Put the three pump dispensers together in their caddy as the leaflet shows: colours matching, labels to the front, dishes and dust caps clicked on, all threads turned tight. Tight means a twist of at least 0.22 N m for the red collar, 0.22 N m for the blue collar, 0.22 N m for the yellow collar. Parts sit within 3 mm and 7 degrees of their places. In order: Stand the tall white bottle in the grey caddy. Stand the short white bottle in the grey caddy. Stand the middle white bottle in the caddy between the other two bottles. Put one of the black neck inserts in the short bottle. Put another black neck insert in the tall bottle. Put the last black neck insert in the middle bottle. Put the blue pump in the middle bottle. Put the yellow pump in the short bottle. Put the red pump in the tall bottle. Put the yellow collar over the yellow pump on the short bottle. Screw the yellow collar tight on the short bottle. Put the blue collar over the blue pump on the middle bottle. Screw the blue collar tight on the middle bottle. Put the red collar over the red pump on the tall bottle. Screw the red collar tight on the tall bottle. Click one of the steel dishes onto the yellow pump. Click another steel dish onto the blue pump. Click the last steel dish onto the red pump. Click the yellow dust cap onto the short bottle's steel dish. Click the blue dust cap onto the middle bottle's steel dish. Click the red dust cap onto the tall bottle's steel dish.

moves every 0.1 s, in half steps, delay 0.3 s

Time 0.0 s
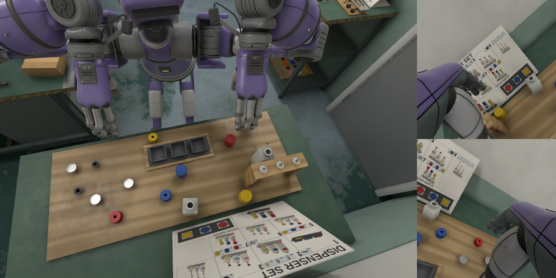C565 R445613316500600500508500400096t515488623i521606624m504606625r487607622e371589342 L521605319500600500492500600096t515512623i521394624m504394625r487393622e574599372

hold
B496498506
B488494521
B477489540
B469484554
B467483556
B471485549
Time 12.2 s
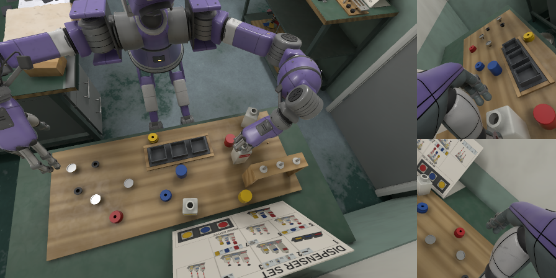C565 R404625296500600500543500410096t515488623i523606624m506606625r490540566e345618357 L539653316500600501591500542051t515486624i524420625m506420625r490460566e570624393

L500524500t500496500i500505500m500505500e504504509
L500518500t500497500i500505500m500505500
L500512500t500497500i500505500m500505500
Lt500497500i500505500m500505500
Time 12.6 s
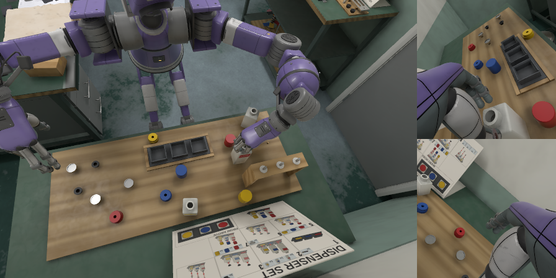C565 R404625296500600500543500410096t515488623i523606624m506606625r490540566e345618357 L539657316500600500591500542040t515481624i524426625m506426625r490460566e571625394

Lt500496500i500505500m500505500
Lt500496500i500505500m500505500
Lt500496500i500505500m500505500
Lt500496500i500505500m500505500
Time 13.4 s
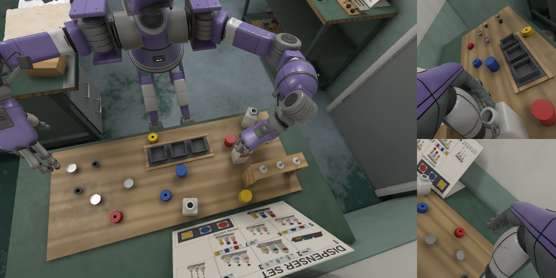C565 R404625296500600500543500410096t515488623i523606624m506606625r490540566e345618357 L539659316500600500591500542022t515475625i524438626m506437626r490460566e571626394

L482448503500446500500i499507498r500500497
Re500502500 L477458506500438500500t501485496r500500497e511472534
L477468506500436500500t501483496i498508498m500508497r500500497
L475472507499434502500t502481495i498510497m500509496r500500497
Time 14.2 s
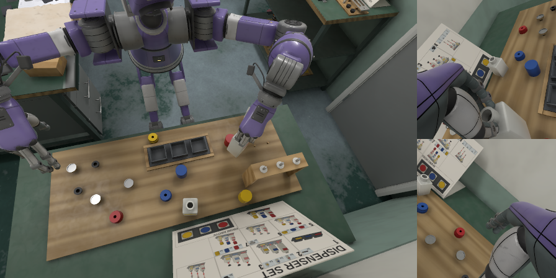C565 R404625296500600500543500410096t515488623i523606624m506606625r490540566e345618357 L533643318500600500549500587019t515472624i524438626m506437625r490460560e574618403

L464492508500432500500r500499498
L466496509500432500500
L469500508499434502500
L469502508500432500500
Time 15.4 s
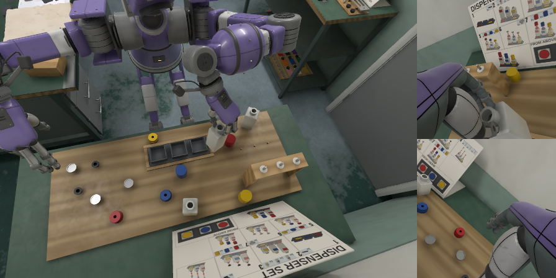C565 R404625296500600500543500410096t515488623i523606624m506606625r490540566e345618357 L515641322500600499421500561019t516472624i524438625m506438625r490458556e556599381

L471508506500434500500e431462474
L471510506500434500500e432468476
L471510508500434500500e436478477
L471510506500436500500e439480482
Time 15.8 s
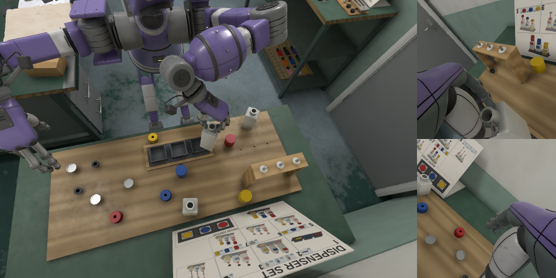C565 R404625296500600500543500410096t515488623i523606624m506606625r490540566e345618357 L508643324500600500401500512019t516472624i524438625m506438625r490458556e542589374

L473512507500440500500e449492481
L476520505500456500500e466504482
L480526505500476500500e482512484
L489520503499490502500t500481494i498511496r500499500
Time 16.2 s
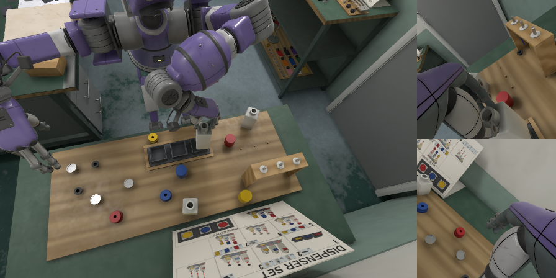C565 R404625296500600500543500410096t515488623i523606624m506606625r490540566e345618357 L502645326501600500406500466019t516472624i524438625m506438625r490458556e529584370

hold
L499500502
hold
hold
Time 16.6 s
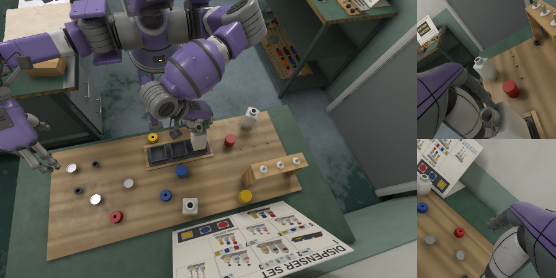C565 R404625296500600500543500410096t515488623i523606624m506606625r490540566e345618357 L498649326500600500413500451019t515472624i524438625m506438625r490458556e524585367

L501500498504500499500
L502502499506500500500
L503504497508500500500
L503506497506500502500
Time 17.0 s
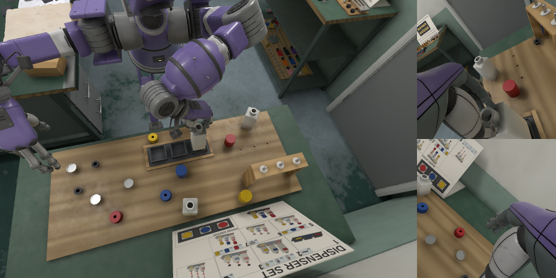C565 R404625296500600500543500410096t515488623i523606624m506606625r490540566e345618357 L498649327500600500413500451019t514472624i523439625m506437625r490457556e524585367

L502510499504500501500
L502516501t503481494
L499524502
L500526500
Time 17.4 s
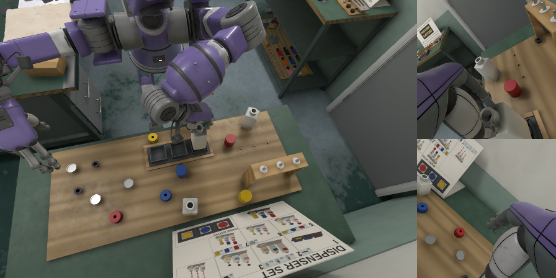C565 R404625296500600500543500410096t515488623i523606624m506606625r490540566e345618357 L499650326499600504413502451019t514472624i523439625m506437625r490457556e524587366

L500524500
L500518500t501484495i499509497m500508497
L500514500t501487497i499507498m500507498
L500508500
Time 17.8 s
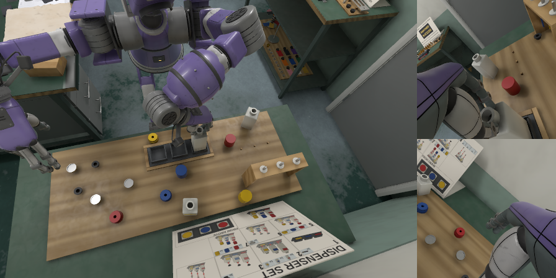C565 R404625296500600500543500410096t515488623i523606624m506606625r490540566e345618357 L499654326499600505413502451019t515472624i523439625m506438625r490457556e524589365

Lm500507497
hold
hold
Rt500505501i500491501m500494500 L500500500500498500500t500493498i499503499m500503499
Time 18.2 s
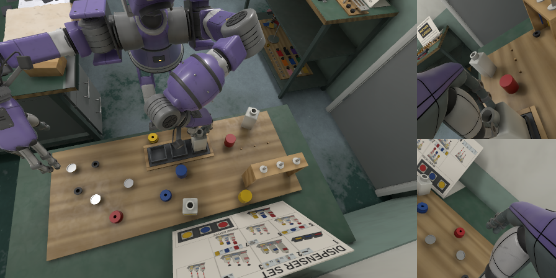C565 R404625296500600500543500410096t515488623i523606624m506606625r490540566e345618357 L499657326499600505413502451020t515473624i524439625m506438625r490457556e524590364

Rt500511501i500486501m500489500 L500500500500496500500t500499500i500499500m500500501
Rt500511501i500488500m500488500 Lt500501500m500499500
Rt500506500i501496500m500495500 Lt500501500i500499500m500499500
Rt500505500i501499500m500495500 Lt500502500i500498500m500498500
R504500499500502500500t500509501i500495501m500496500r500500499 Lt500503500i500497500m500497500
R523504492500504500500t500502500i500499500m500498500r500499500 Lt500507500i500490500m500490500r500502504
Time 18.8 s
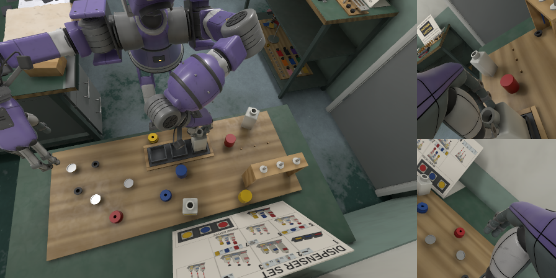C565 R404625296500600500543500410081t515498624i523592625m506596625r490540566e345618357 L499657326499600505414502450022t515474624i524437626m506437626r490457556e524590364

R548512485500506500500m500499500r500499500 L500496500t500512500i500485500m500486500r500501505
R576522476500508500500r500500501 L506478502500506500500t500509500i500487500m500488500r500501505
R592528470500510500500r500501500 L511460505500516500500r500501505
R601530469500510500500 L525456514500534500500t500501500r500501505
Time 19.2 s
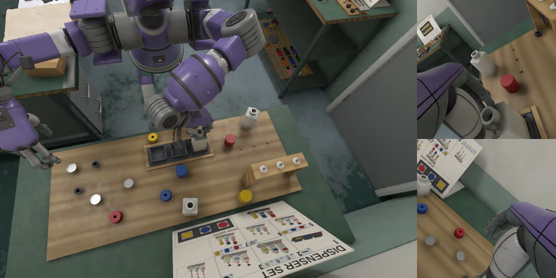C565 R405625296500600500542500409070t515505625i524589626m506591625r490540566e346618355 L499657327499600505414502450031t515478624i524433626m506432626r490458557e524590364

R603532468500512500500 L539464524500554500500e547464547
R601536467498512499500 L547470526500564500500
R599538468498512499500 L548474529500566500500
R599542468498512499500 L550484529499566502500
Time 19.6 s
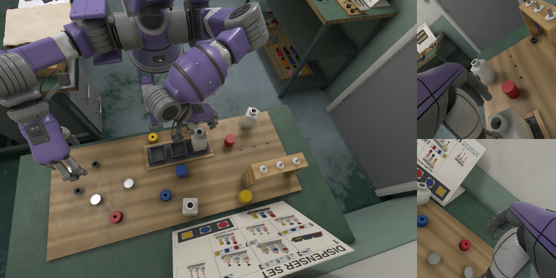C565 R422630290500600500536501407073t515502624i524591625m506591625r490540566e356617345 L501651328500600505408502460052t515487624i524420626m506420626r490459564e527586367

R599546468500512500500e585500458 L554494530498568501500
R596546470500512500500 L554504530500566500500
R596548470498514499500 L552508530500566500500e594546571
R596550470498514499500 L545510525500566500500e595570567
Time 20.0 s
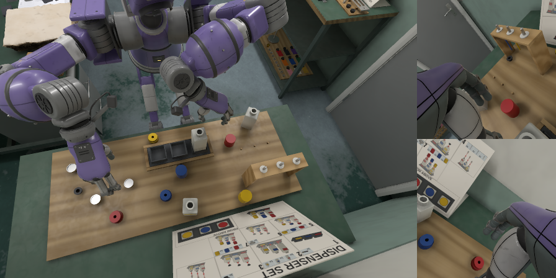C565 R443638283500600500527500404074t515502624i524591625m506591625r490541566e372618334 L511645333502600504400501507052t515487624i524420626m506420626r490459566e541582380

R594552469498514499500 L539512522499566502500e586582569
R594554469498514499500 L534510520501568502500e579590573
R592554469498516499500 L534510518501566502500e566586582
R590552470498514499500 L534512518500566500500e553582588
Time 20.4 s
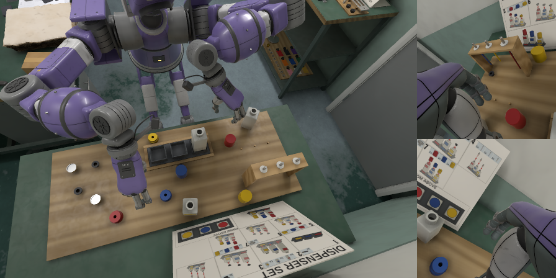C565 R460646278500600501519501402074t515502624i524591625m506591625r490541566e390619327 L520646339503600502411501546052t515487624i524420626m506420626r490459566e560590394

R585550473498514499500 L534514518500568500500e541574595
R564538479498510499500 L534512520499566502500e528564598
R546528484498508499500 L532512520501568502500
R522514490 L532512520501568502500
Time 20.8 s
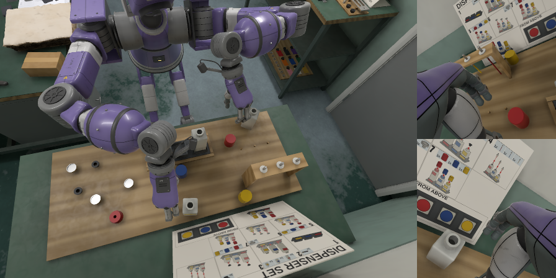C565 R482659271500600501508501400074t515502624i524591625m506591625r490541566e411622325 L529649343503600501447500585052t515487624i524420626m506420626r490459566e574608410

R507506496 L532514518502566501500
L534512518499568502500
R500500500500500500500 L532514518499568502500
L532514518499566502500
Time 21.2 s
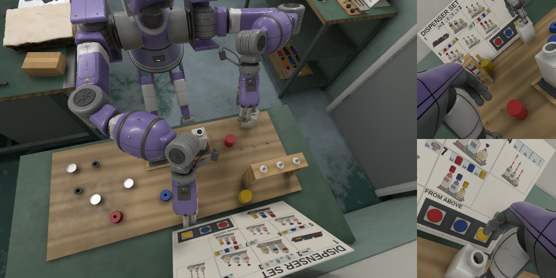C565 R493665267500600500502500400074t515502624i524591625m506591625r490541566e425625326 L535651347502600501492499600052t515487624i524420626m506420626r490459566e578619429

L532514518500568500500
L532514518502568501500
L532516518502568501500
L531516515500564500500
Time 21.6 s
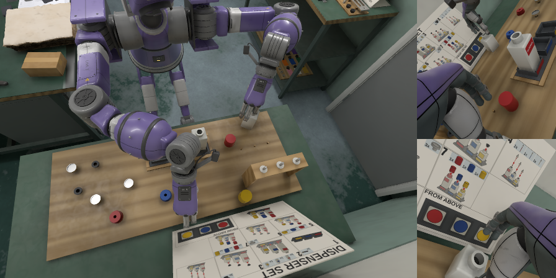C565 R493665267500600500502500400074t515502624i524591625m506591625r490541566e425625326 L542654351501600500539500592052t515487624i524420626m506420626r490459566e578624439

L529514515500560500500
L524510511500548500500
L514506508500534500500
L507502504500518500500
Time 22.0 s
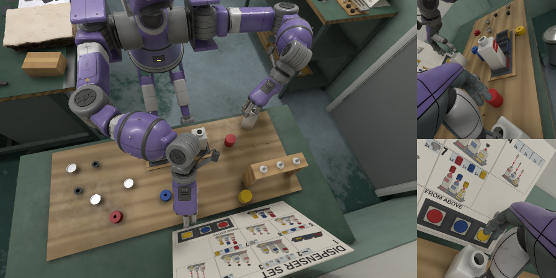C565 R493665267500600500502500400074t515502624i524591625m506591625r490541566e425625326 L548657354501600500576500565052t515487624i524420626m506420626r490459566e578625438

hold
hold
hold
R500498500500486500500t500506500i500494500m500494500
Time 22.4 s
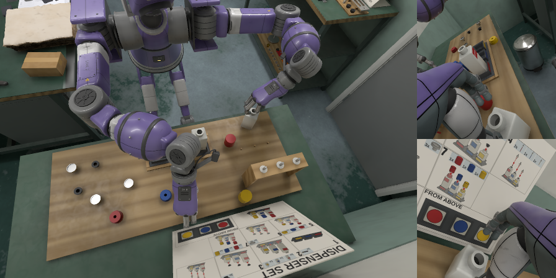C565 R493665267500600500502500400074t515502624i524591625m506591625r490541566e425625326 L552659356500600499590500543052t515487624i524420626m506420626r490459566e578625435

R499496502500472500500t500511500i500489500m500489500
R498498501500456500500i499496500m500496499r500500499 L500500500
R498500501500446500500t500501500i500499500m500499500r500499500
R498500499500440500500t500502500i500498500m500497500
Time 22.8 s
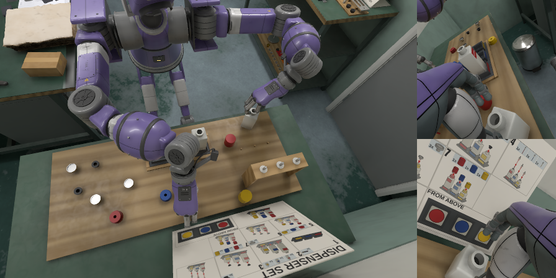C565 R493665267500600500508500400067t515506624i524587625m506587625r490541566e424625326 L552659356500600500590500543052t515487624i524420626m506420626r490459566e578625435

R498500499501438498500t500513499i500492500m500492500r500500499
R500500500501438498500t500501500i500498500m500499500r500501500
R500500500501438498500t500507499i500496499m500496499e486508498
R499500502500438500500t500495500i500502500m500501500r500500501
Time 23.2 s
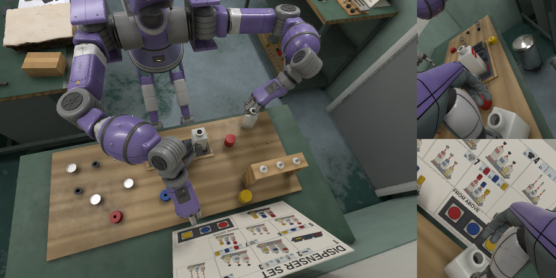C565 R492664267499600500540500408057t515511624i524583625m506583625r490540566e417627325 L552659356500600500590500543052t515487624i524420626m506420626r490459566e578625435

R498500499500438500500
R500502500500440500500m500502501
R500500500500444500500
R499500502500456500500
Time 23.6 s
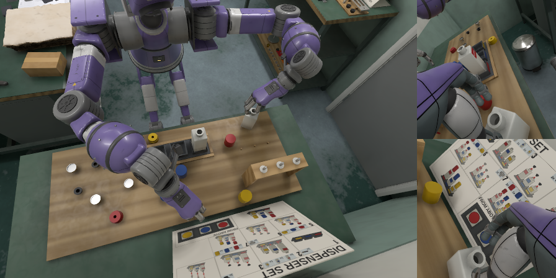C565 R492664268500600500578500438047t515517624i524579625m506579625r490540566e413629325 L552659356500600500590500543052t515487624i524420626m506420626r490459566e578625435

R499500502500468500500
R500502500500482500500
hold
hold
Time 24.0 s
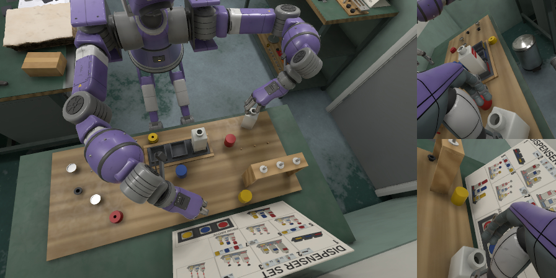C565 R492664268500600500595500469051t515514624i524580625m506580626r490540566e419630325 L552659356500600500590500543052t515487624i524420626m506420626r490459566e578625435

R498500499
Rt500503500i500497500m500497500
R498510499t500506500i500495500m500495500
R499520498i500495500m500495500
R499526498t500504500i500495500m500495500
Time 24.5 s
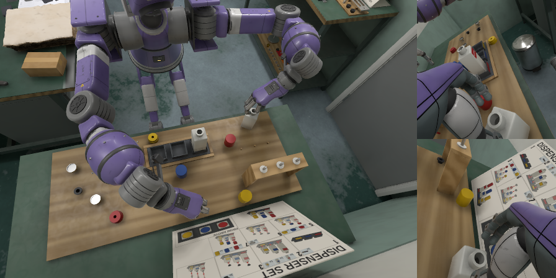C565 R492665268500600500597500474052t515514624i524580625m506580626r490540566e421629326 L552659356500600500590500543052t515487624i524420626m506420626r490459566e578625435

R498522499t500503500i500495500m500495500
R498516499t500503500i500495500m500494500
R500512500t500503500i500495500m500494500
Rt500503500i500495500m500494500
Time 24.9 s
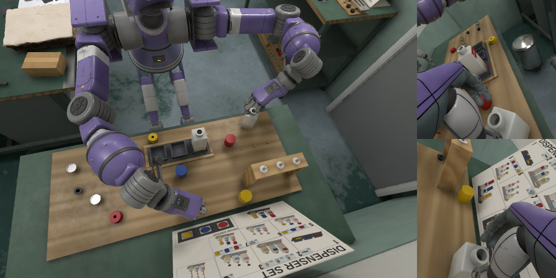C565 R492668267500600500597500474040t515519624i524574626m506574626r490540566e421631326 L552659356500600500590500543052t515487624i524420626m506420626r490459566e578625435

Rt500504500i500495500m500494500
Rt500504500i500494500m500494500
Rt500504500i500494500m500499500
Rt500504500i500494500
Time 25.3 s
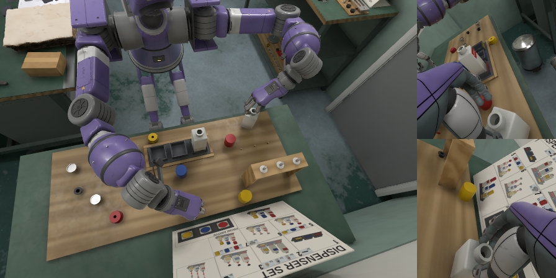C565 R492670267500600500597500474030t515523624i524568626m506567626r490540566e420633326 L552659356500600500590500543052t515487624i524420626m506420626r490459566e578625435

R498498499i500498499m500497498
R497480503500508500500t501511497i499494497m500492497r500500498
R493460508500518500500t502518494i498491496m500490496r500500497e466480494
R488456519498536499500t501515496i499493498m500493498r500500497
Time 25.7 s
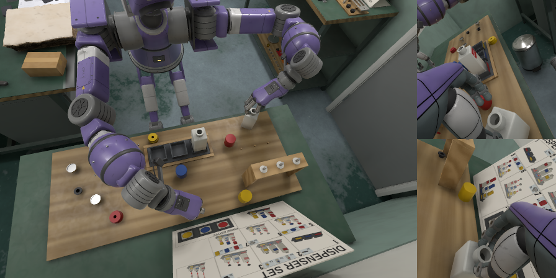C565 R492670267500600500597500474023t515526624i524563626m506564626r490540566e420633326 L552659356500600500590500543052t515487624i524420626m506420626r490459566e578625435

R481466528500554500500t501516496i499492498m500493498r500500497
R477474535500562500500t501518495i498491497m500491497r500500497
R477474537502564501500t501520494i498490497m499490496r500500497
R479476538502564501500r500500497
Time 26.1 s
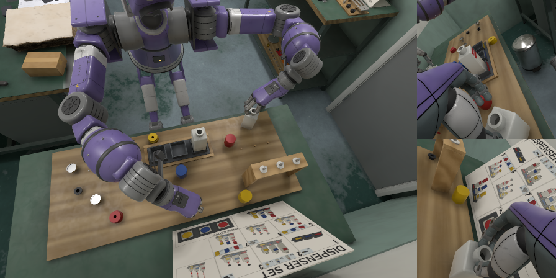C565 R491664269500600500592500462020t516527624i524562625m506562625r490540563e414630325 L552659356500600500590500543052t515487624i524420626m506420626r490459566e578625435

R479476536502566501500r500501497
R477476535500564500500r500501497
R475478535500564500500e499470502
R477478537502566501500
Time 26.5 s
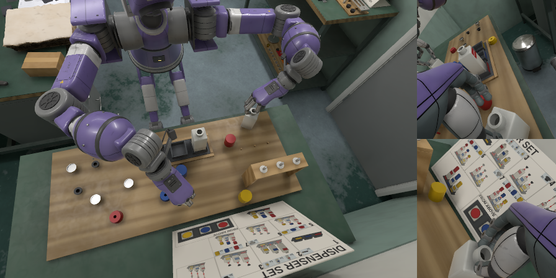C565 R486660275500600500571500430019t516528624i524562625m506562625r490540560e403626324 L552659356500600500590500543052t515487624i524420626m506420626r490459566e578625435

R478480539502566501500r500501499
R476486539502564501500
R476488539502564501500e525480501
R476490541502564501500e527462506 Le498500499
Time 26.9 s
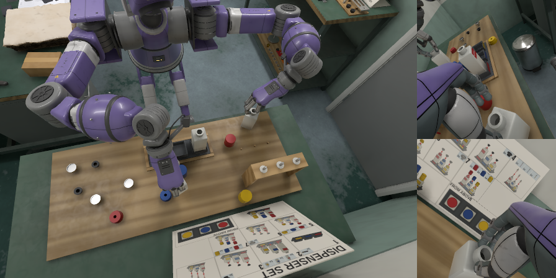C565 R481654284500600499526499404019t515528624i524562625m505561625r490541557e402621325 L552658356500600500590500543052t515487624i524420626m506420626r490459566e578624435

R476494541501564502500e526442510 L500500500
R476496541501566502500e527432514
R474504540501564502500e531440515
R474504540502566501500e532442518
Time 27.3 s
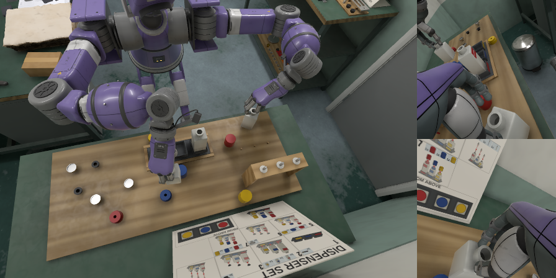C565 R476652292501600499482500402019t515528624i524562625m505561625r490542556e406617325 L552659356500600500590500543052t515487624i524420626m506420626r490459566e578625435

R474508540502566501500e532446520
R476510539504566501500e529446523
R476512539504564501500e529450523
R476512539502564501500e527456522
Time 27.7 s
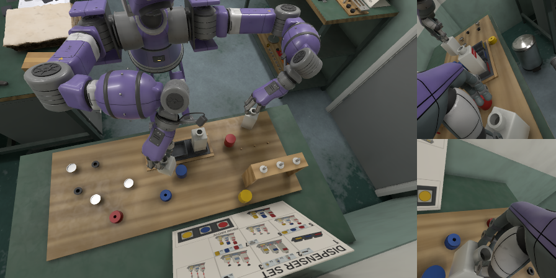C565 R471652300500600499440499420019t515528624i524562625m505561625r490542556e411604328 L552659356500600500590500543052t515487624i524420626m506420626r490459566e578625435

R476512539502566501500e523464521
R479514538502564501500e516476515
R480516534502560501500e507492506
R481522528500540500500
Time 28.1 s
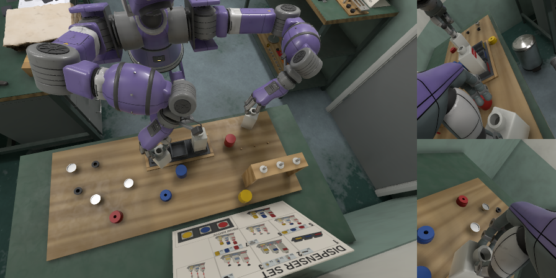C565 R465654308500600499411499455019t515528624i524562625m505561625r490542556e416594333 L552659356500600500590500543052t515487624i524420626m506420626r490459566e578625435

R486526521502522501500
R492518512e498500499
R498508506
hold
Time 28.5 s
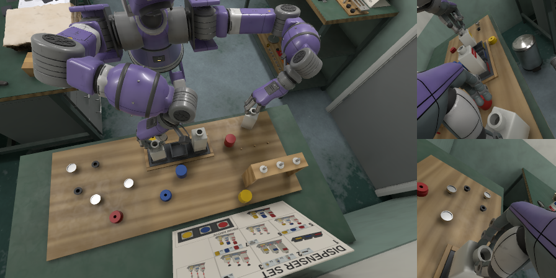C565 R461658315500600499400500493019t515528624i524562625m505561625r490542556e418592334 L552659356500600500590500543052t515487624i524420626m506420626r490459566e578625435

hold
R498502499501502498500
R498502499502504499500
R498504499505506497500
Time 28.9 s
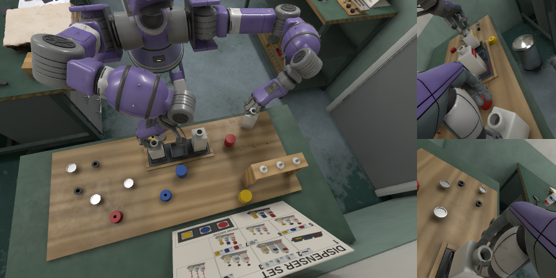C565 R460660316499600500400499496019t515528624i524562625m505561625r490542556e418592334 L552659356500600500590500543052t515487624i524420626m506420626r490459566e578625435

R498504499
R498510499e500500500
R500516500500502500500e505496504
R500524500e508500502
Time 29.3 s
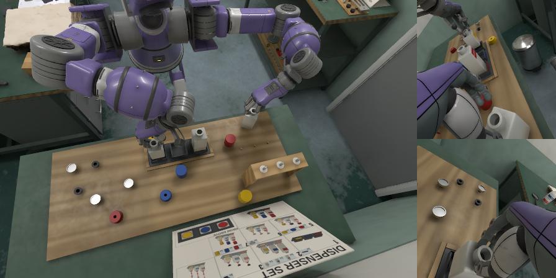C565 R460661316501600502400501499019t515528624i524562625m505561625r490542556e417592334 L552659356500600500590500543052t515487624i524420626m506420626r490459566e578625435

R500526500e508502500
R500524500e506502500
R500518500e506502500
R500512500e502504499
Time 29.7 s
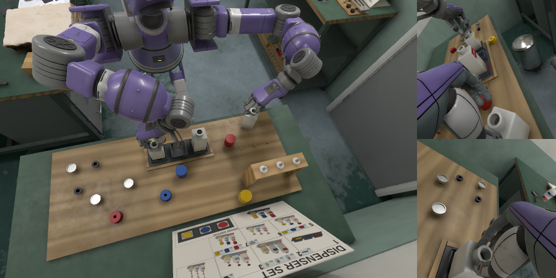C565 R460664316501600502400501500019t515528624i524562625m505561625r490542556e418592334 L552659356500600500590500543052t515487624i524420626m506420626r490459566e578625435

R500508500e502500501
hold
hold
R500500500500498500500t501515495i498492497m500493497r500501500 L502488494500488500500t500499500i500501500m500501500
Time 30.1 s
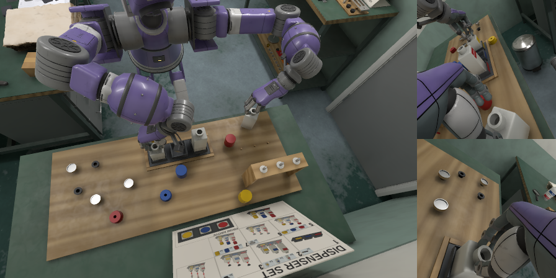C565 R460668316501600502400501500019t515528624i524562625m505561625r490542556e419593334 L552659356500600500590500543052t515487624i524420626m506420626r490459566e578625435

R500500500500496500500t500505499i499497499m500498499r500501500 L504476487500476500500
Rt500499500i500501500m500501500r500499500 L508466479500460500500
R500500500500498500500t500499500m500501500r500499500 L510462474500450500500
Rt500499500i500502500m500502500 L511460470500442500500
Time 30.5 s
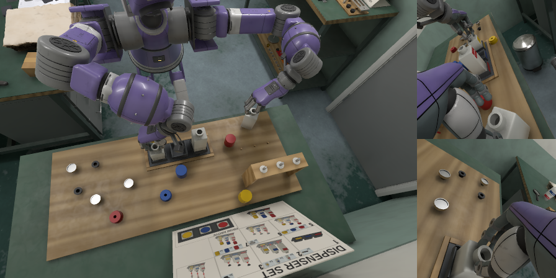C565 R460668316501600502400501500019t515528624i524562625m505561625r490543556e420593334 L552658355500600500589500545052t515487624i524420626m506420626r490459566e578625435

Rt500498500i500502500m500502500 L509458469500440500500
Rt500495500i500507500m500508500r500500502 L509458469500440500500
R500496500t500490500i500512500m500513500r500499505 L509460469501442498500e498484491
R494478498500494500500t500489500i500513500m501513500r500499505 L511462470501442498500e498480487
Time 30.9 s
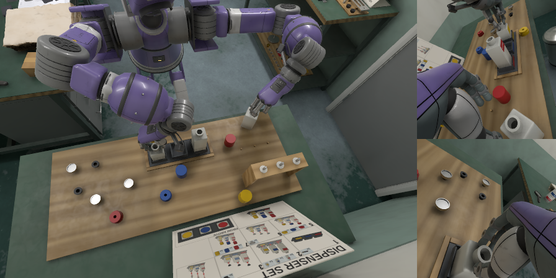C565 R460668316501600502400501498023t516525624i524564625m505563625r490542556e420593334 L554650350500600500570500572050t515486624i524421626m506421626r490459566e578624435

R485458494500486500500t500494500i500508500r500499506 L510464472500440500500e498478485
R464452487500466500500r500499505 L508466473498442499500e500484479
R447452481500448500500 L507468475498448499500e500486473
R438456478498438499500r500500502 L506476479500458500500
